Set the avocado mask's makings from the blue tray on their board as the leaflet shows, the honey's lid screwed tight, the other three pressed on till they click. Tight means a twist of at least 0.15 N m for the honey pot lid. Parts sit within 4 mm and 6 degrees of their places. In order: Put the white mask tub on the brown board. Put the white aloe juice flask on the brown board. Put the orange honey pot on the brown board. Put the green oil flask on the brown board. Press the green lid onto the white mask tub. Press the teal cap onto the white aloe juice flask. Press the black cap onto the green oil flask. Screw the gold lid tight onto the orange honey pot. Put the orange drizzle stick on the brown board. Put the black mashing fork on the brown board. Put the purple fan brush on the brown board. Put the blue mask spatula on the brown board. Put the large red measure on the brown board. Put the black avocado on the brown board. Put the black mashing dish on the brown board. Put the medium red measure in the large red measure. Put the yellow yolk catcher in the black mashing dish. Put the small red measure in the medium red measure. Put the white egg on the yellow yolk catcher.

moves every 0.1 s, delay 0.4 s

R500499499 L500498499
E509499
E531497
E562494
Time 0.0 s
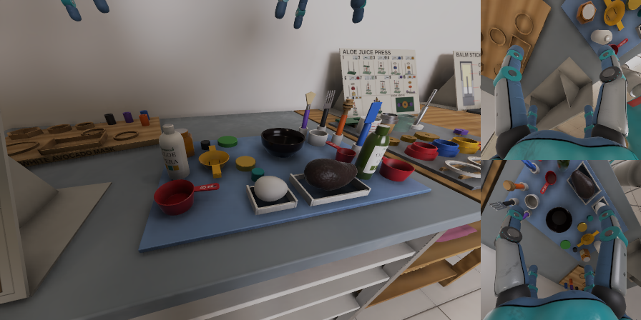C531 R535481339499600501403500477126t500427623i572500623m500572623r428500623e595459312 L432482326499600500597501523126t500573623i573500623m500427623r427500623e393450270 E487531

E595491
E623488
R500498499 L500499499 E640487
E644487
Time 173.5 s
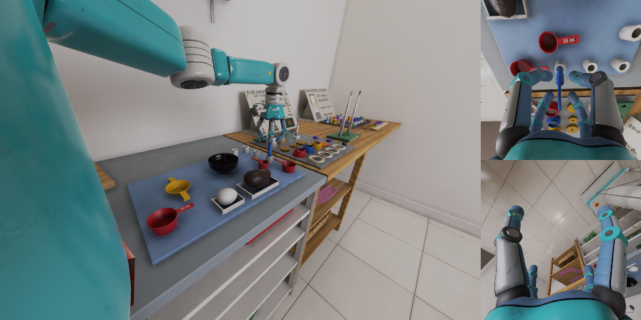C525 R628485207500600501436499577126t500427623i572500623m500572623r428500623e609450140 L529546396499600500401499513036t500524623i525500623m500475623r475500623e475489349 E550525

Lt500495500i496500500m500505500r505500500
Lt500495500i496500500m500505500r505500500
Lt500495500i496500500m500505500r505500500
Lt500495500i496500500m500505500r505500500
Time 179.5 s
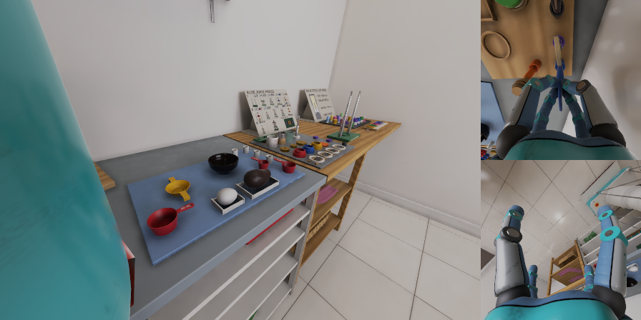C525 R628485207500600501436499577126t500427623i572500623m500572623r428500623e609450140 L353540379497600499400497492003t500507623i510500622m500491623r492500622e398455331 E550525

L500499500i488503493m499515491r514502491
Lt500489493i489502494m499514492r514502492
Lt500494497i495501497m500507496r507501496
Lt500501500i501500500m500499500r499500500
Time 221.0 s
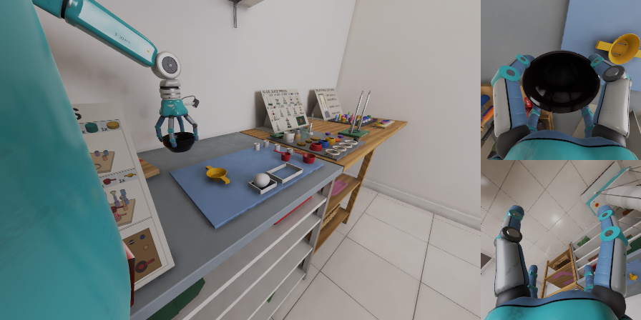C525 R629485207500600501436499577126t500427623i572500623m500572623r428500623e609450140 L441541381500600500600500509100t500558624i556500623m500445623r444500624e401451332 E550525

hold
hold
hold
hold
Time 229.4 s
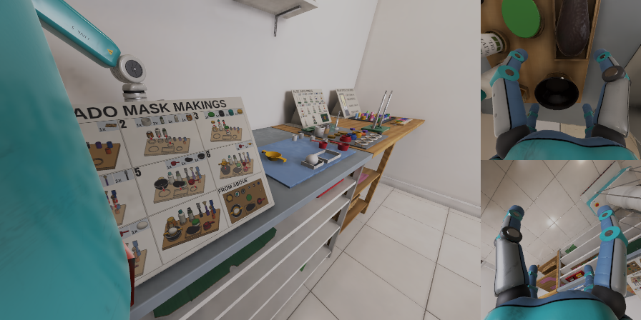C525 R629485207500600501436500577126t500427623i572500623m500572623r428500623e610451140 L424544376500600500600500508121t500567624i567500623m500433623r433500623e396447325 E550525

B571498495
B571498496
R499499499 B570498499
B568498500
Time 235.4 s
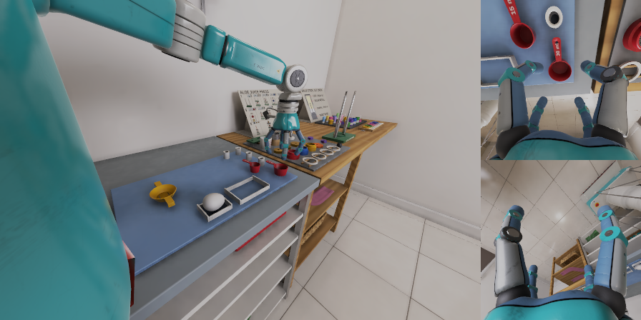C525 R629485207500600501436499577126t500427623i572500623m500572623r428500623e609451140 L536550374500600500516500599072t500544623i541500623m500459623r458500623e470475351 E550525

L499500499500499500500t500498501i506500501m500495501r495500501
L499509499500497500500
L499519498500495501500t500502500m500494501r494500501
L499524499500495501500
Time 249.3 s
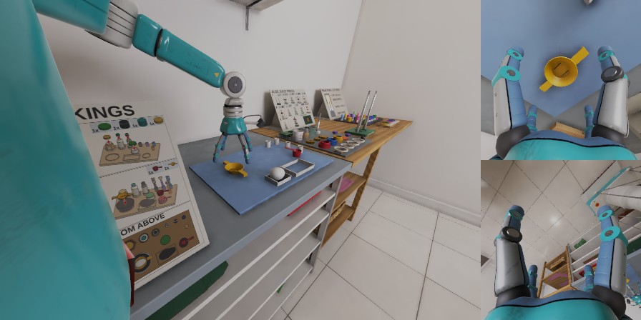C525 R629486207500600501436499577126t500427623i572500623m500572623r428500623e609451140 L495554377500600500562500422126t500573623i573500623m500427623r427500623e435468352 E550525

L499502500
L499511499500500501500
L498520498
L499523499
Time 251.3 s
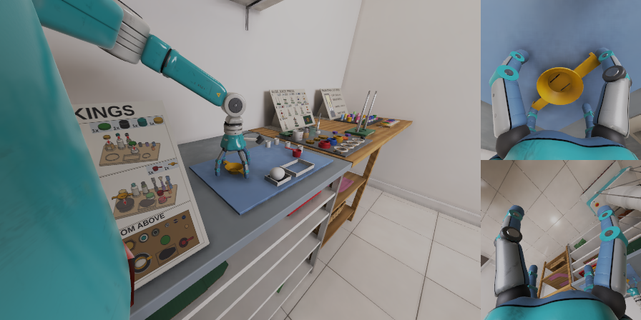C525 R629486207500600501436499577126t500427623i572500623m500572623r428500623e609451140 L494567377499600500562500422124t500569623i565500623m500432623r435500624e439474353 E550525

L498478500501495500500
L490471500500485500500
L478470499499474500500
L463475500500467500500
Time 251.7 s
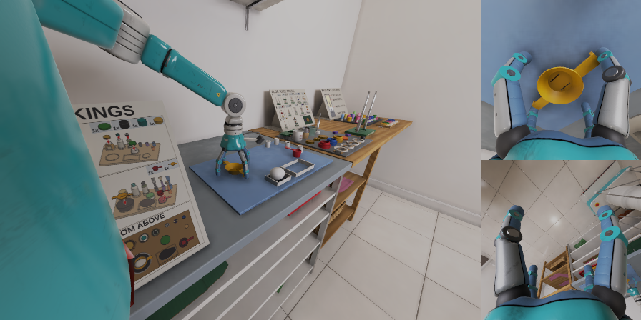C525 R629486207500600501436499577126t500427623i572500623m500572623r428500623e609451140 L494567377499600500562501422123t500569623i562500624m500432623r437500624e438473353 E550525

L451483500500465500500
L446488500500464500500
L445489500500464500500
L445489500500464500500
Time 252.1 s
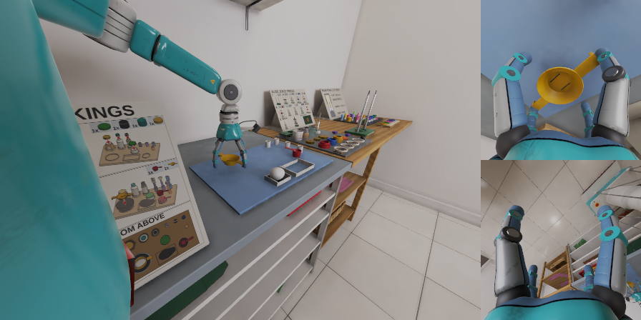C525 R629486207500600501436499577126t500427623i572500623m500572623r428500623e609451140 L488555377499600500581501442124t500569623i562500624m500432623r437500624e428466350 E550525

L445489500500464500500
L445489500500464500500
L445489500500464499500
L446489500500465499500
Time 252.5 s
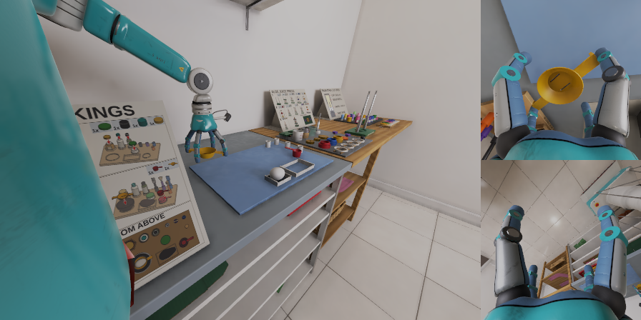C525 R629486207500600501436499577126t500427623i572500623m500572623r428500623e609451140 L465551377499600500600501492124t500569623i562500624m500432623r437500624e412458342 E550525

L449489500500466500500
L458491500500472500500
L468493500500479500500e489494486
L482495500500488500500
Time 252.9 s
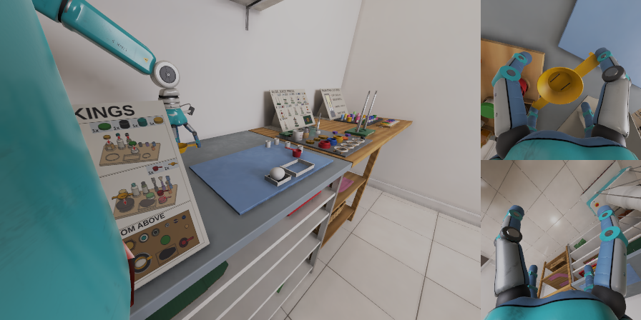C525 R629486207500600501436499577126t500427623i572500623m500572623r428500623e609451140 L442547377500600500589500545124t500569623i562500624m500432623r437500624e401451331 E550525

L493497500
hold
hold
hold
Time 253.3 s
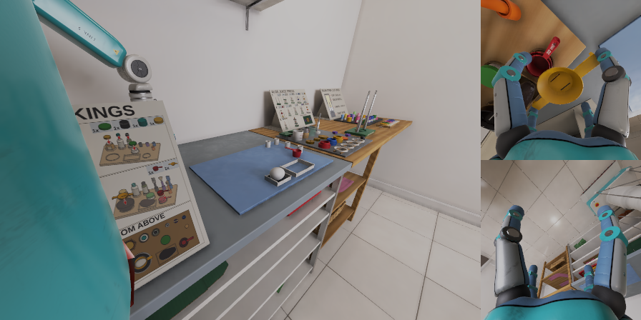C525 R629486207500600501436499577126t500427623i572500623m500572623r428500623e609451140 L425544377500600500566500575124t500569623i562500624m500432623r437500624e396447326 E550525

B495500501
B485500502
B472500502
B461500501
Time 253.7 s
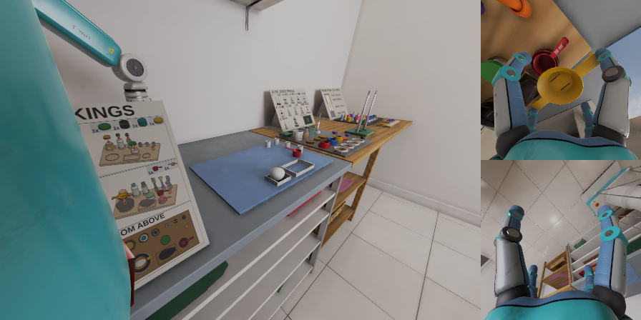C525 R629486207500600501436499577126t500427623i572500623m500572623r428500623e609451140 L424543377500600500565500576124t500569623i562500624m500432623r437500624e396447325 E550525

B452501500
B444501502
B438501504
B435500505
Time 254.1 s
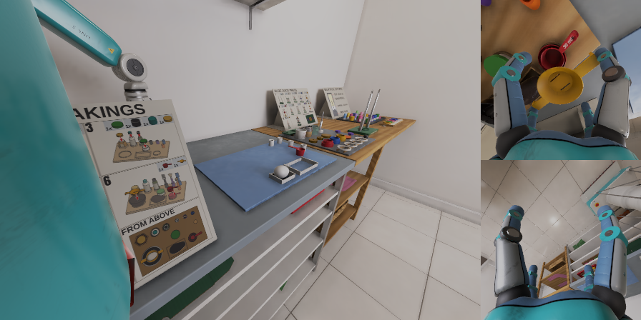C525 R629486207500600501436500577126t500427623i572500623m500572623r428500623e607450138 L424543377500600500565500576124t500569623i562500624m500432623r437500624e394447323 E550525

B436500506
B440501506
B447501506
B455500507
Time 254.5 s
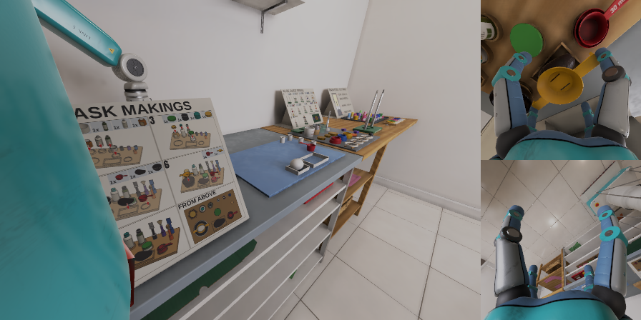C525 R629486207500600501436499577126t500427623i572500623m500572623r428500623e607451137 L424543377500600500565500576124t500569623i562500624m500432623r437500624e393447323 E550525

L501499501 B466500506
B478501503
hold
hold
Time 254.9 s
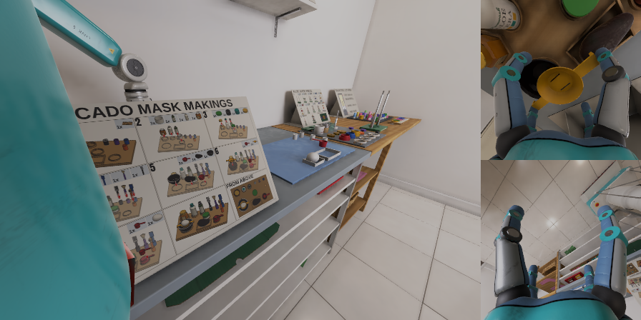C525 R629486207500600501436499577126t500427623i572500623m500572623r428500623e608451139 L425543377500600500566500576124t500569623i562500624m500432623r437500624e394448324 E550525

hold
hold
hold
hold
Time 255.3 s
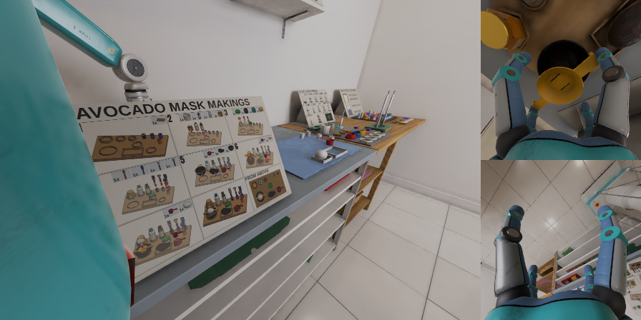C525 R629486207500600501436499577126t500427623i572500623m500572623r428500623e610451140 L425543377500600500565500576124t500569623i562500624m500432623r437500624e396448326 E550525

hold
hold
hold
L501509500 B500500500
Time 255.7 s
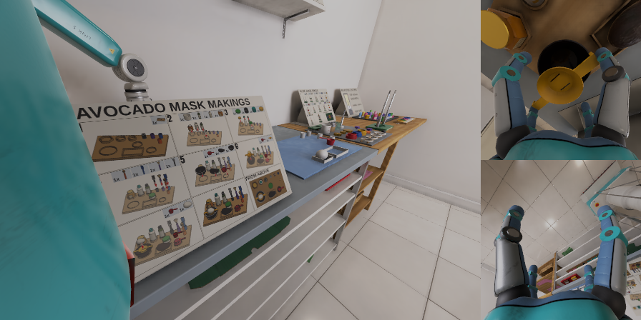C525 R629486207500600501436499577126t500427623i572500623m500572623r428500623e610451140 L425543377500600500565500576124t500569623i562500624m500432623r437500624e396448326 E550525

R500499500 L504520502
L505525502501500501500
L504523501
L502517500
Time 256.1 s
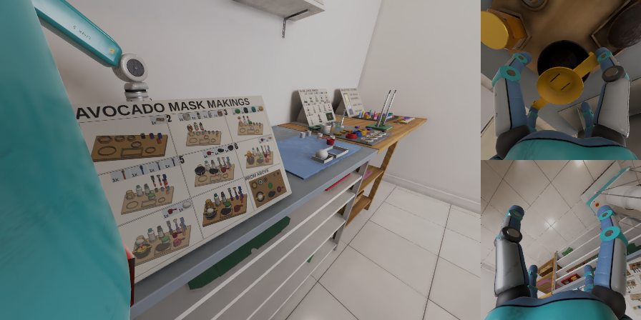C525 R629486207500600501436499577126t500427623i572500623m500572623r428500623e609451140 L425544377500600500565500576124t500569623i562500624m500432623r437500624e397448326 E550525

L500511500
L499506500
hold
hold
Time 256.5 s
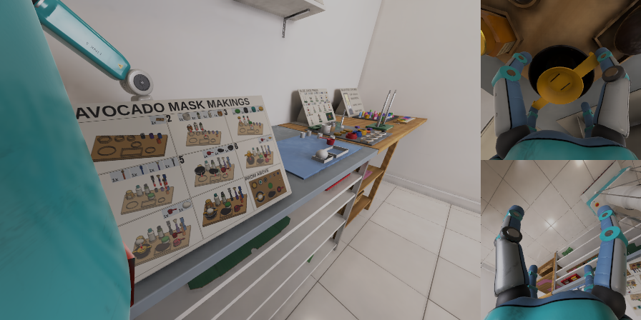C525 R629486207500600501436499577126t500427623i572500623m500572623r428500623e609451140 L427554378499600501566500576124t500569623i562500624m500432623r437500624e400452332 E550525

Lt500497500m500504501
Lt500499500m500501500
Lt500501500i501500500m500499500r499500500
Lt500502500i503500500m500498500r497500500
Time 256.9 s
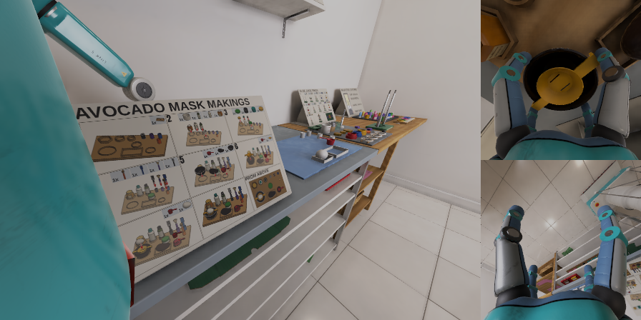C525 R629486207500600501436499577126t500427623i572500623m500572623r428500623e609451140 L426557378499600501565500576124t500569623i562500624m500432623r437500624e401453333 E550525

Lt500503500i504500500m500497500r496500500
Lt500503500i505500500m500497500r495500500
Li506500500r495500500
Li506500499r495500499
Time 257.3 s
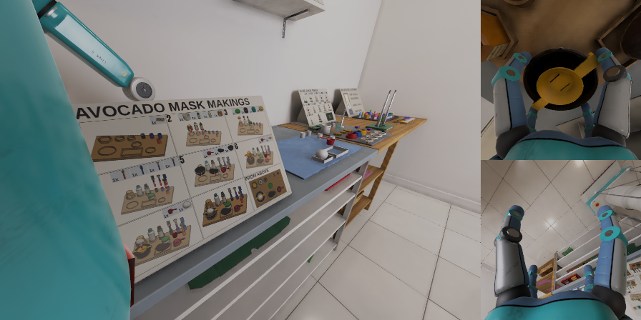C525 R629486207500600501436499577126t500427623i572500623m500572623r428500623e609451140 L426557378499600501565500576126t500570623i562500624m500431623r437500624e401453333 E550525

L500496499
L500486500
L500474500m500500501
L499468500i501500500r499500500
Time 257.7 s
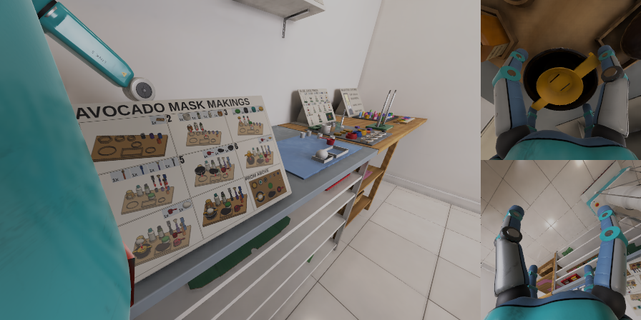C525 R629486207500600501436499577126t500427623i572500623m500572623r428500623e609451140 L426557378499600501566500576126t500573623i569500624m500427622r430500624e401453333 E550525

L499469499
L500480499
L500492500
hold
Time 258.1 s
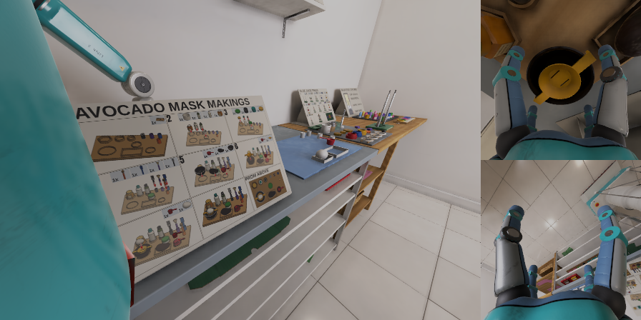C525 R629486207500600501436500577126t500427623i572500623m500572623r428500623e609451140 L427550378499600501565500576126t500573623i572500623m500426623r428500623e398449329 E550525

hold
hold
hold
hold
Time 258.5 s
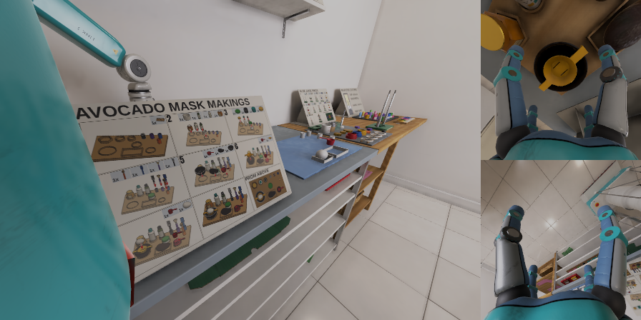C525 R629486207500600501436500577126t500427623i572500623m500572623r428500623e609451140 L427544378499600501565500576126t500573623i573500623m500427623r427500623e397448327 E550525

L500499500
hold
hold
hold
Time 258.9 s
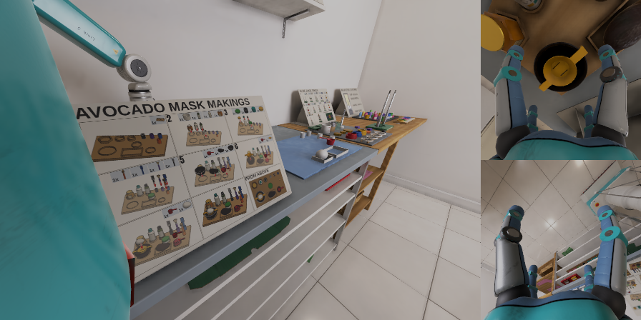C525 R629486207500600501436499577126t500427623i572500623m500572623r428500623e609451140 L427544378499600501565500576126t500573623i573500623m500427623r427500623e397448327 E550525

B502500500
B508500499
B517500499
B527500497
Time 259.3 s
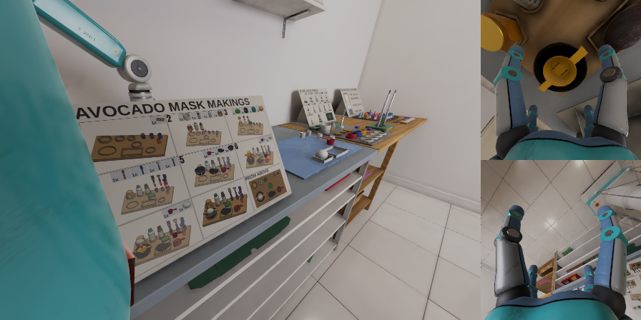C525 R629486207500600501436499577126t500427623i572500623m500572623r428500623e609451140 L427544378499600501565500576126t500573623i573500623m500427623r427500623e397448327 E550525

B536500496
B543500495
B551499493
B557499491
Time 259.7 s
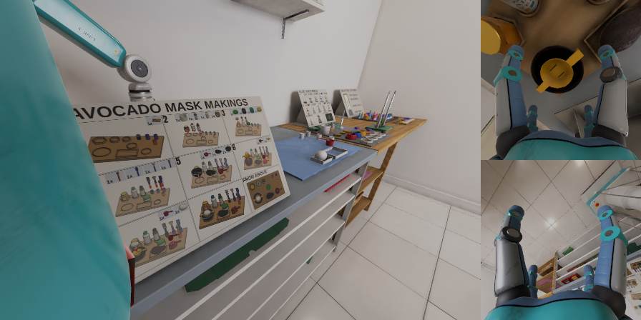C525 R629486207501600501436499577126t500427623i572500623m500572623r428500623e611451141 L427544378499600501565500576126t500573623i573500623m500427623r427500623e399448328 E550525

B563499493
B567499494
B569499494
B570498495
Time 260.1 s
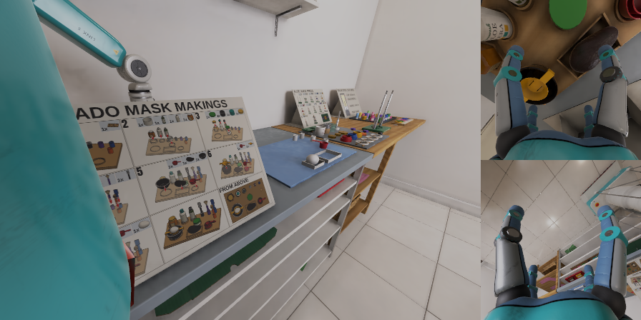C525 R629486207501600501436500577126t500427623i572500623m500572623r428500623e612451142 L427544378499600501565500576126t500573623i573500623m500427623r427500623e400448329 E550525

B570498496
B568498499
B567498500
B562498500
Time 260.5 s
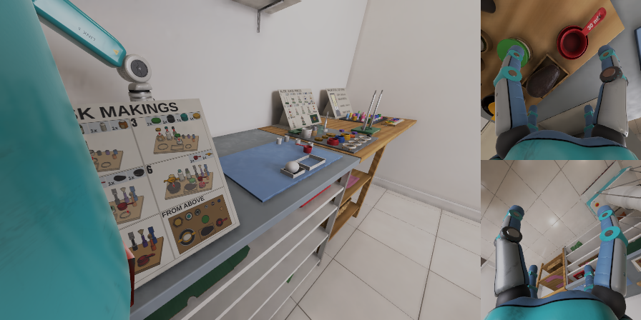C525 R629486207500600501436500577126t500427623i572500623m500572623r428500623e612451141 L427544378499600501565500576126t500573623i573500623m500427623r427500623e400448329 E550525

B556498501
B549498502
B542498503
B534498504
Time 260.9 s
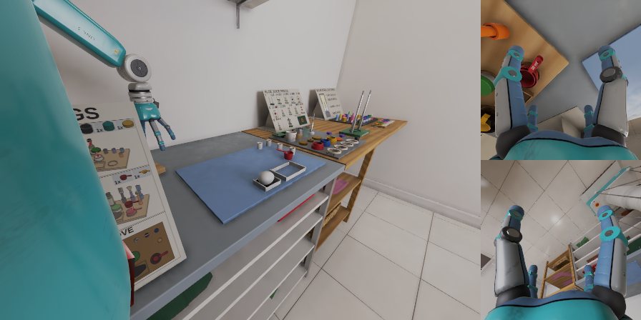C525 R629486207500600501436500577126t500427623i572500623m500572623r428500623e611451141 L427544378499600501565500576126t500573623i573500623m500427623r427500623e399448329 E550525

B525498506
B515498508
hold
hold
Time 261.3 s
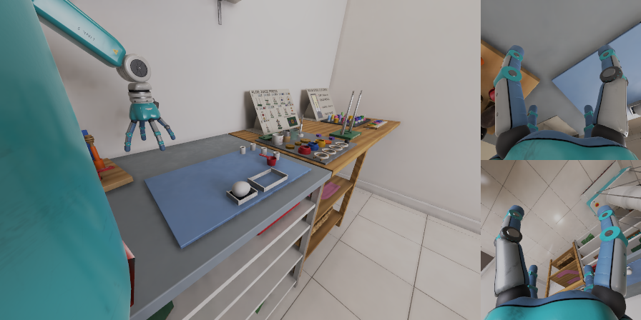C525 R629486207500600501436500577126t500427623i572500623m500572623r428500623e610451140 L426544378499600501565500576126t500573623i573500623m500427623r427500623e398448328 E550525

hold
hold
hold
hold
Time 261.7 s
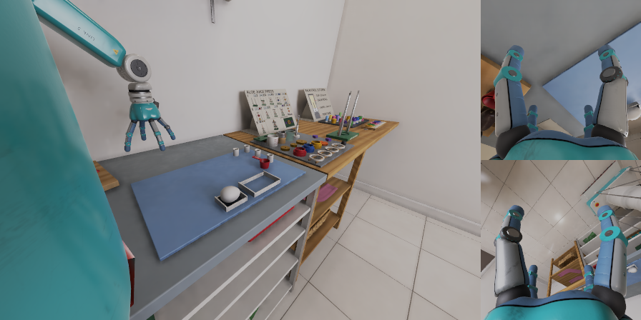C525 R629486207500600501436499577126t500427623i572500623m500572623r428500623e609451139 L426544378499600501565500576126t500573623i573500623m500427623r427500623e397448326 E550525

hold
hold
hold
R500499500 L502499500 B500500500
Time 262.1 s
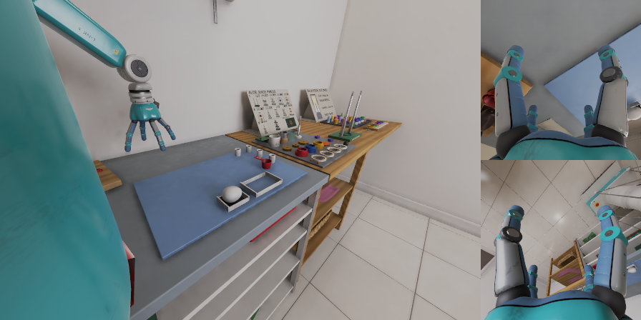C525 R629486207500600501436499577126t500427623i572500623m500572623r428500623e609451139 L427544378499600501565500576126t500573623i573500623m500427623r427500623e397448327 E550525

L512500500500497500500
L526500501500494500500
L543501503500491500500
L556502504500489499500
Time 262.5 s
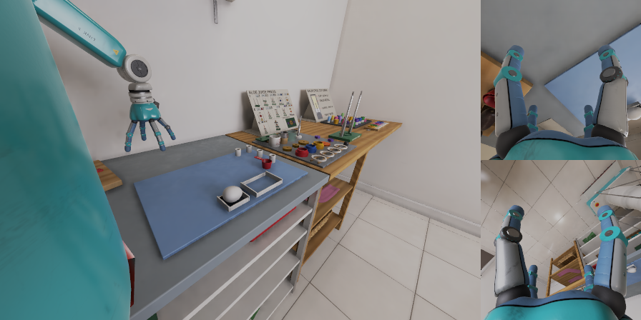C525 R629486207500600501436499577126t500427623i572500623m500572623r428500623e609451140 L427544378499600501565500576126t500573623i573500623m500427623r427500623e397448327 E550525

L564503504500487499500
L566502505500487500500
L567502505500486500500
L567502504500486499500
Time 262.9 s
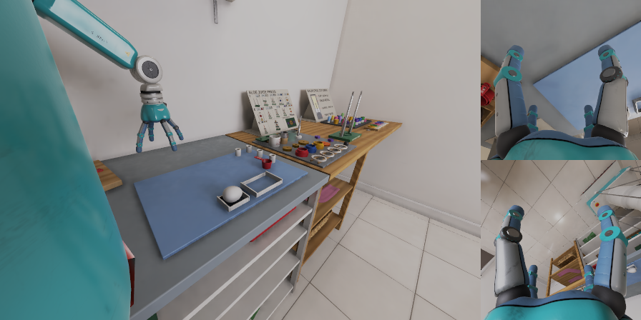C525 R629486207500600501436499577126t500427623i572500623m500572623r428500623e609451140 L441545379499600501557500582126t500573623i573500623m500427623r427500623e403452334 E550525

L567503504500486499500e546517523
L567503504500486499500
L567502505500486500500
L566503504499486500500
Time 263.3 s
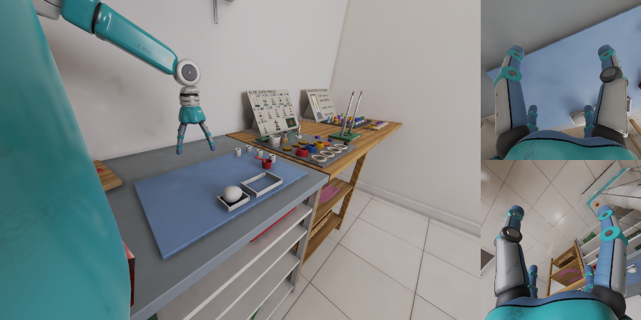C525 R629486207500600501436500577126t500427623i572500623m500572623r428500623e609451140 L469547381499600501540500592126t500573623i573500623m500427623r427500623e418461346 E550525

L564502504500487499500
L561502504500488499500
L550501503500490500500
L535501501500492500500
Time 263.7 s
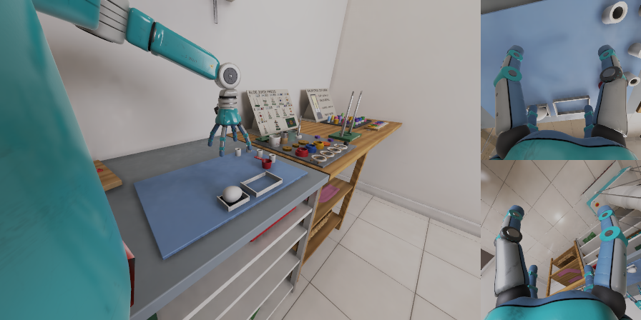C525 R629486207500600501436500577126t500427623i572500623m500572623r428500623e609451140 L498549383499600500520500598126t500573623i573500623m500427623r427500623e442469353 E550525

L518499501
L505498500
hold
hold
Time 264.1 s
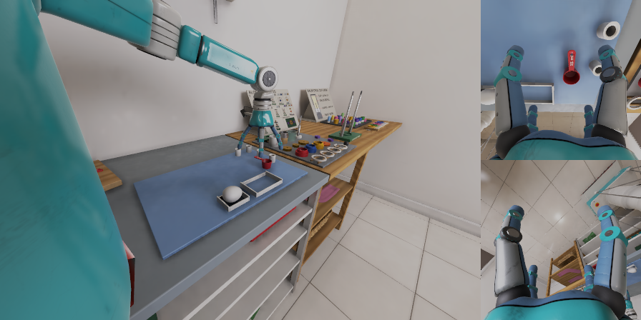C525 R629486207500600501436500577126t500427623i572500623m500572623r428500623e609451140 L522550385499600499504501600126t500573623i573500623m500427623r427500623e462475353 E550525

hold
hold
Lt500491500i492500500m500509500r508500500
Lt500487500i488500500m500512500r512500500
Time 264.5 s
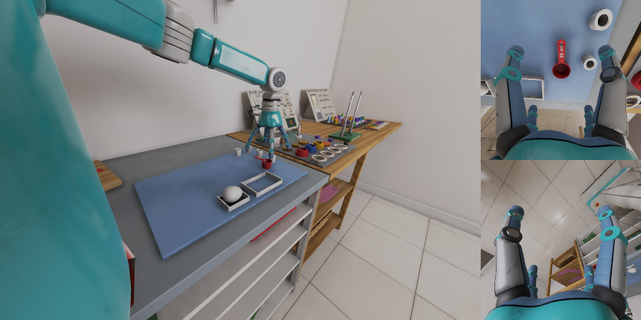C525 R629486207500600501436500577126t500427623i572500623m500572623r428500623e609451140 L525551385500600500501500600126t500573623i573500623m500427623r427500623e464475353 E550525

Lt500488500i489500500r511500500
Lt500492500i490500499m500509499r510500499
Lt500494500i489500500m500510500r510500500
Lt500495500i489500500m500511500r511500500
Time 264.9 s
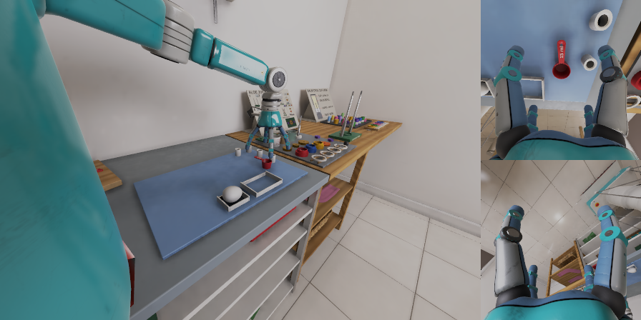C525 R629486207500600501436499577126t500427623i572500623m500572623r428500623e609451140 L525551385500600500502500600123t500568623i568500624m500432624r432500624e464475353 E550525

Lt500495500i488500500m500511500r511500500
Lt500494500i489500500m500511500r511500500
Lt500493500i488500500m500511500r511500500
Lt500492500i489500500m500511500r512500500
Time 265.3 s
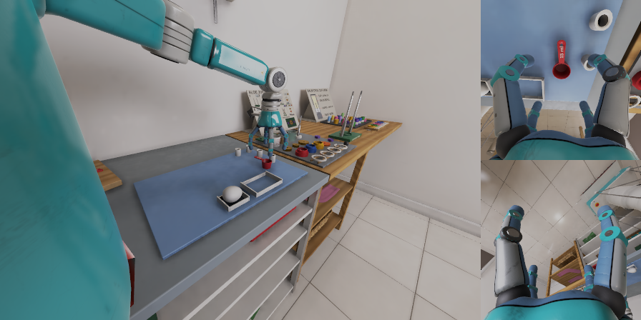C525 R629486207500600501436499577126t500427623i572500623m500572623r428500623e609451140 L525551385500600500502500600098t500556623i554500623m500445624r446500623e464475353 E550525

Lt500492500i495500500m500505500r505500500
Lt500492500i495500500m500506500r505500500
Lt500492500i499500500m500501500r501500500
Lt500497499i491500498m500509498r509500498
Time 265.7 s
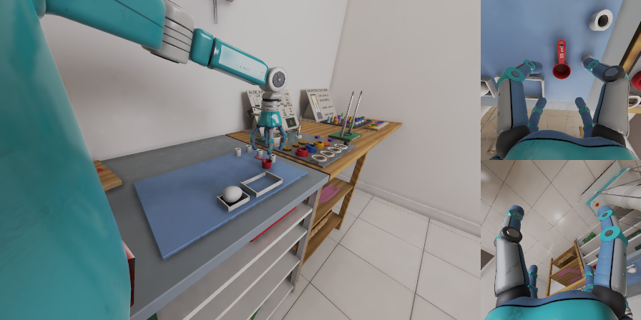C525 R629486207500600501436499577126t500427623i572500623m500572623r428500623e609451140 L525551385500600500502500600078t500549623i541500623m500458624r458500624e464475353 E550525

Lt500497500i499500500m500502500r502500500
Lt500496499i496500499m500505499r505500499
Lt500490498i490500497m500511497r510500497
Lt500499500i499500500m500501500r501500500
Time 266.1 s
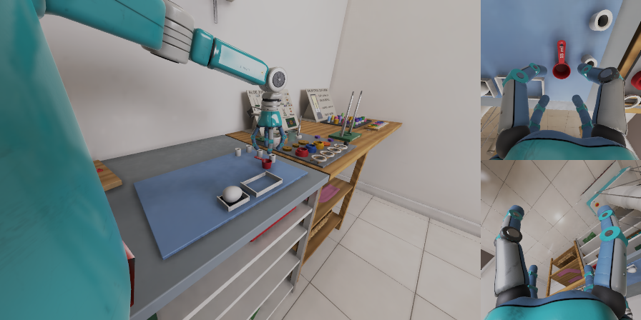C525 R629486207500600501436499577126t500427623i572500623m500572623r428500623e609451140 L525551385500600500502500600063t500539623i536500623m500463624r464500624e464475353 E550525

Lt500500501i504500501m500496501r495500501
Li507500502r493500502
hold
hold
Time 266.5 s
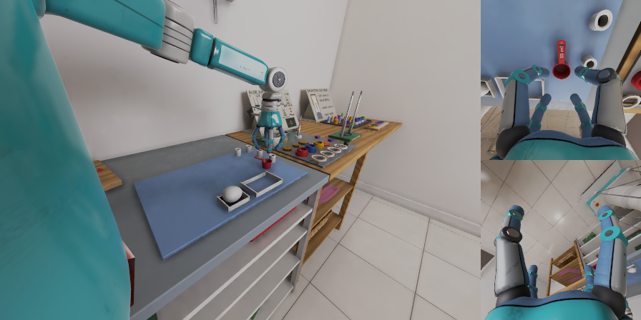C525 R629486207500600501436499577126t500427623i572500623m500572623r428500623e609451140 L525551385500600500502500600047t500532622i528500621m500472622r472500621e464475353 E550525

L500504500
L500514501i501500500
L500522501501499501500
L500525500
